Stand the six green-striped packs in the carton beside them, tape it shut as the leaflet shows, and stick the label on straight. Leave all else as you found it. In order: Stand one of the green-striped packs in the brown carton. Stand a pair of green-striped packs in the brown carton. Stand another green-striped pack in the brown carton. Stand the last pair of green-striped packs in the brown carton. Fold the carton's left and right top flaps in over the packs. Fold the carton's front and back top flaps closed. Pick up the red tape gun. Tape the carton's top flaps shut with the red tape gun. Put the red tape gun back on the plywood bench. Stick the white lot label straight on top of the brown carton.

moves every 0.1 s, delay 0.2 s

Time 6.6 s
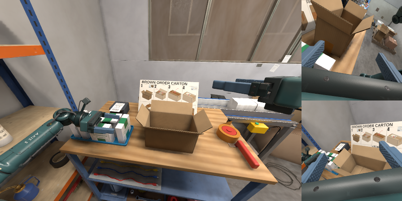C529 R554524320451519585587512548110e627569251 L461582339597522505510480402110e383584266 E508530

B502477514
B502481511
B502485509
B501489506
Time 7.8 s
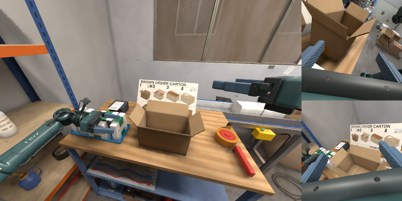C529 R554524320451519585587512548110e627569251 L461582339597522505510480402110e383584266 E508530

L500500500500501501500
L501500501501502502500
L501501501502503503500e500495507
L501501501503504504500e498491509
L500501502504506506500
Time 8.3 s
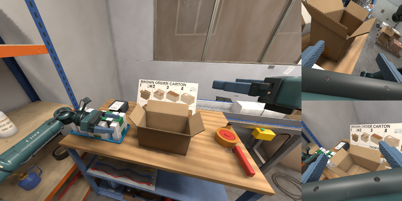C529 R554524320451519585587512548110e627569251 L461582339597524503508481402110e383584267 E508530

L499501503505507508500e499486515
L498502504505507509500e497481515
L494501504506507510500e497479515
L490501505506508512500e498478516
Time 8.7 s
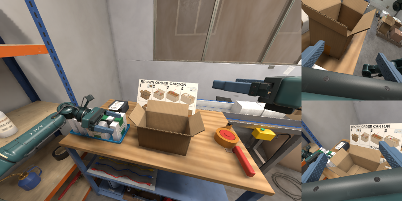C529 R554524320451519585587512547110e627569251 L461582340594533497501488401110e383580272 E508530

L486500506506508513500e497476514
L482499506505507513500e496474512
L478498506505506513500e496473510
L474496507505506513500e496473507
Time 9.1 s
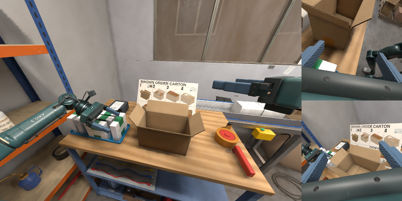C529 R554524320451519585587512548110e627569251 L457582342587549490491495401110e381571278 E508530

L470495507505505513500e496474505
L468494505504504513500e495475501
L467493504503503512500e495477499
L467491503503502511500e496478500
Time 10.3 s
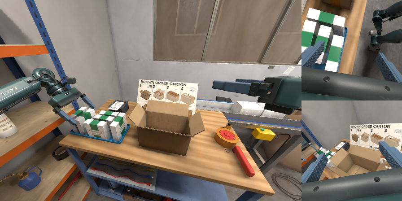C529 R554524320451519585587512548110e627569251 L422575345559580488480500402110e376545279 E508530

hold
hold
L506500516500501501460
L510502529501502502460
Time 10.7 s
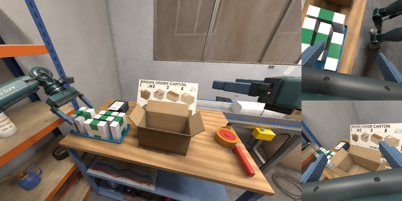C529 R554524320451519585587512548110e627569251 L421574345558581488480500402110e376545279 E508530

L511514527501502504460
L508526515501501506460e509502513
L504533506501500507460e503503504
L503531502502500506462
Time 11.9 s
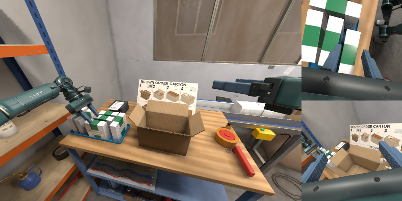C529 R554524320451519585587512548110e627569251 L425590355548587489478500402044e382548288 E508530

L500513500
L500513500
L500514499
L500514499500500500482
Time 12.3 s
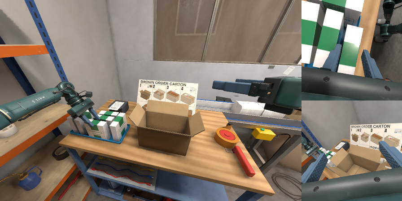C529 R554524320451519585587512548110e627569251 L425596355548587489478500402044e382549287 E508530

L500510501
L500504503
L501500503
hold
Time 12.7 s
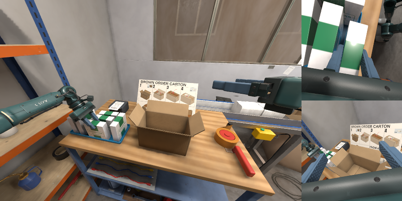C529 R554524320451519585587512548110e627569251 L425601355548587489478500402032e382551287 E508530

L500500501
hold
L500500500
hold
R502503501500499499460 L500497500
R511518504498497497460 L500482500
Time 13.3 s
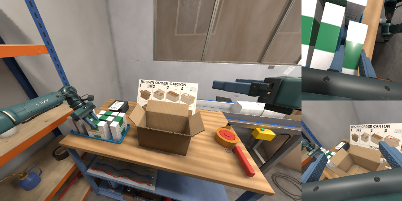C529 R554524320451519585587512548110e627569251 L425601356548587489478500402028e382551288 E508530

R521533508496494494460 L500464500500500499500
R527541510495492493460e499522469 L501450499500500498500
R528543510495491493460 L501444499500500498500
R527544510495491492460 L501443500499501498500
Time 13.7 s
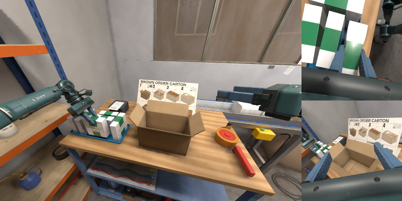C529 R560533322447525581585509552085e628572244 L425591356549586489479500402028e382549288 E508530

R527543510496492492460 L502442500499501497500
R528542510496492492460 L502443499499500497500e507479507
R528543510495492492460 L504444499499499498500
R528543510495492492460 L516449499499494498500
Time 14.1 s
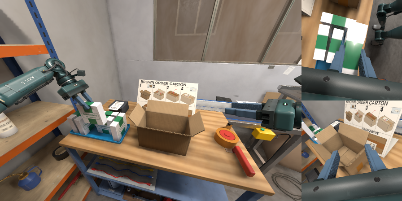C529 R572551326441535572578504562049e626580235 L426567356552585488478500402028e384543290 E508530

R526541510496492492464 L530458499499489498500
R517525506497495495500 L544474499499484498500
R506509502 L553488499499480498500
R500500500500500499500 L556497498499478498500
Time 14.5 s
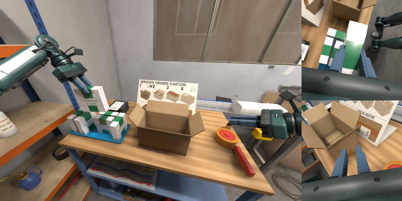C529 R583568330437546563571500571013e624583232 L434547355555583494489499401027e387535293 E508530

L557500498499478498500
L557501499498478499500
L558501499498478499500e512490510
L557500498499478498500e515488512
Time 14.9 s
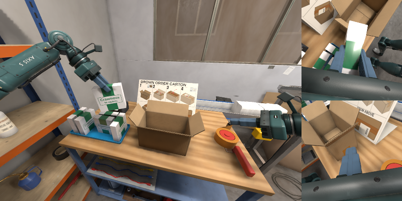C529 R583569331437547562570500571000e624583233 L458546354556582510520498402027e388535294 E508530

L556500498499478498500
L556500498499478498500
L556500498499478499500
L556499497499478499500
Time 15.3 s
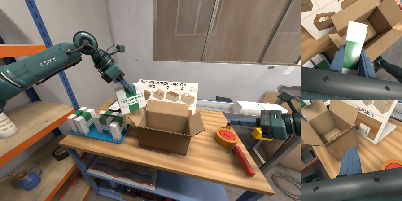C529 R583569331438547562571500571000e625583233 L481546354551582525550495413027e394530299 E508530

L555500497499478498500
L555500497499477498500
L555500498498477499500e555476513
L555500497498478499500
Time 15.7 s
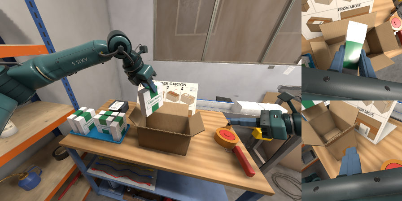C529 R583569331438547562571500571000e624583233 L505546353542582539574493433027e410523308 E508530

L554500497499478499500
L553504497499478499500
L550511496498480499500
L535529496495486500500
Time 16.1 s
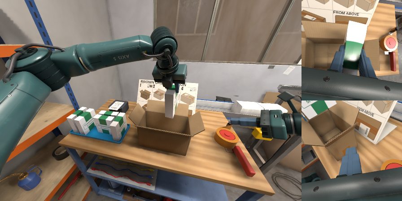C529 R583569331438547562571500571000e625583233 L528546352528582549592492461027e435514312 E508530

L517542498494493501500
L505532500496497500500
hold
L500501499
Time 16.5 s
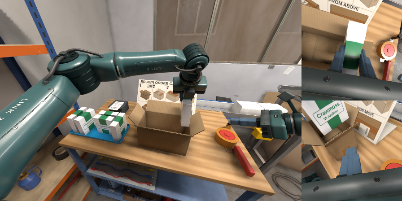C529 R583569331438547562571500571000e625582233 L540559350519586547597491478027e455516313 E508530

hold
hold
hold
hold
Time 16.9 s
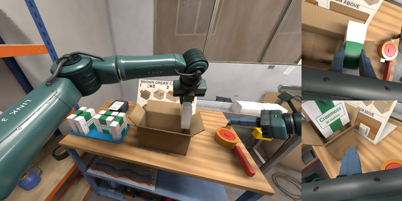C529 R583569331437547562571500571000e625583233 L541560350519586547597490478027e455517313 E508530

L500523500
L499545500
L499552501
L500544501
L500540500
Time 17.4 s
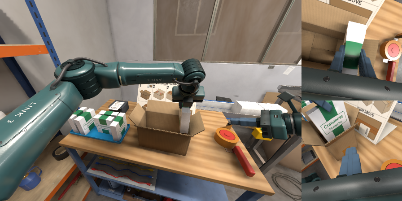C529 R583569331437547562571500571000e624583233 L540569350519586547597490478027e455522315 E508530

L500539499
L501538500
L503534499e506513501
L506526499e509510500
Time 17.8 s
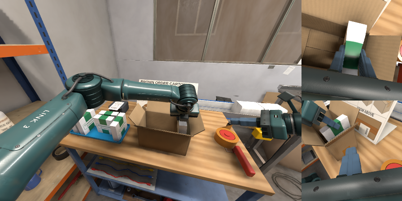C529 R583569331437547562571500571000e624583233 L540587350519586547597490478027e455530317 E508530

L508517498500500500510
L506509498
L503503499
hold
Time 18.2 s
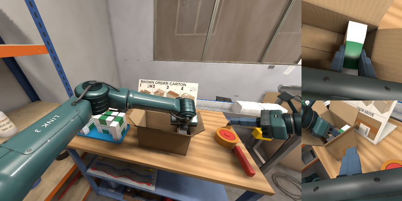C529 R583569331438547562571500571000e625583233 L542599350519586547597490478032e458536317 E508530

hold
L500500500
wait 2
L500487500
L500472500
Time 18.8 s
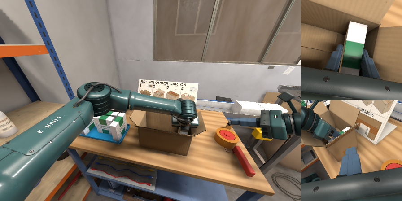C529 R583569331437547562571500571000e624583233 L543599349520586547597490478037e459536317 E508530

L500456500
L498449500500501500540
L489448502500505500540
L477455505501509500540
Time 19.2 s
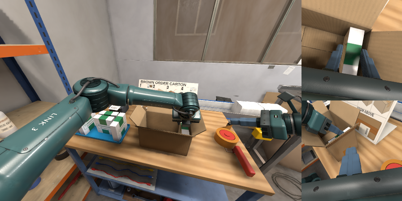C529 R583569331437547562571500571000e624583233 L543589349520586547597490478037e458531317 E508530

R500500500 L463472509501515500540
L452489512502520500538
L446499513502522500500
L446501512502522500500
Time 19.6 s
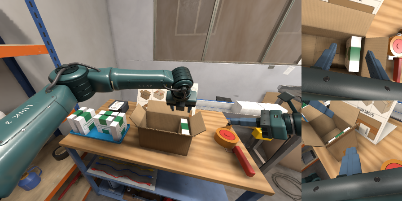C529 R583569331437547562571500571000e624583233 L534571352526585545593490466067e445524316 E508530

L446500511502522500500
L446500512502523500500e446513483
L446501512502523500500
L446501512502522500500
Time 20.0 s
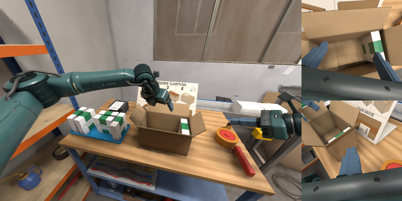C529 R583569331437547562571500571000e624583233 L512570357539584538578491438096e418529313 E508530

L445501511502522500500
L445501511503523500500
L445501511503523500500
L445502510502523500500
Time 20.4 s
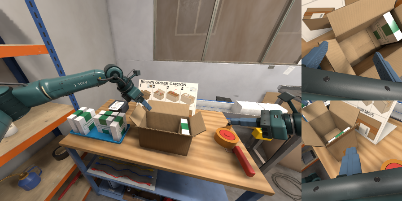C529 R583569331437547562571500571000e624583233 L489571361550583525554493416096e400536305 E508530

L445503510502523500500
L445504511502523500500
L444504511503522500500
L444504511503522500500
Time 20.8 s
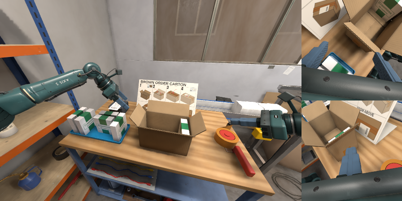C529 R583569331437547562571500571000e624583233 L466571366557582510524495403096e392541299 E508530

L444504510503523500500
L448504509502522500500
L467502506501514501500
hold
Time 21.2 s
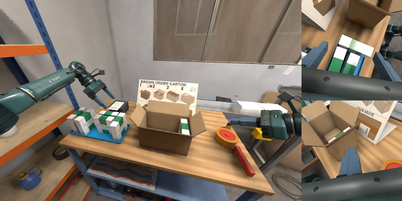C529 R583569331438547562571500571000e625583233 L442573370559581494491499400096e395542301 E508530

hold
hold
hold
hold
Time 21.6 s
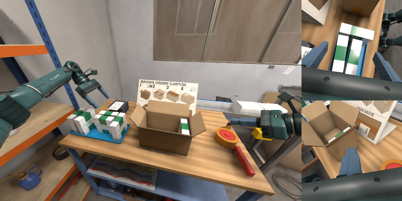C529 R583569331437547562571500571000e624583233 L434573372557581488479500402096e399541304 E508530

L501518500501500503500
L502536500502500505500e493510496
Re498503502 L502544500501500506500e495511496
L502541501501500506500
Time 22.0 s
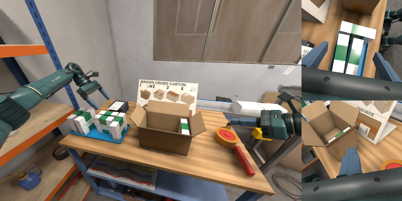C529 R583569331437547562571500571000e624583233 L434578372555583488479500402096e398542304 E508530

L502535500501500504500
L501527500501500502500
L499523500
L500521500
